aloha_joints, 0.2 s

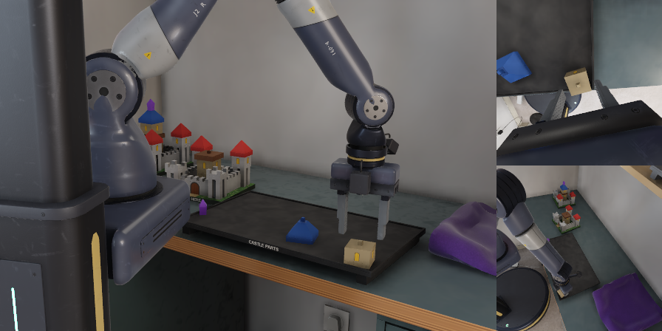R joints 71 49 95 0 36 -61, 204 -406 827, 1 0 -100, -18 -98 0, 58. Torso joints 527. Base. Camera -829 -439 1202, 94 22 -25, 23 -97 1
[1.233, 0.864, 1.654, 0.009, 0.621, -1.061, 0.53, 0.527, 0.000, 0.000, 0.000]

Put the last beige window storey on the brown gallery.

[1.232, 0.871, 1.654, 0.006, 0.611, -1.057, 0.53, 0.527, 0.000, 0.000, 0.000]
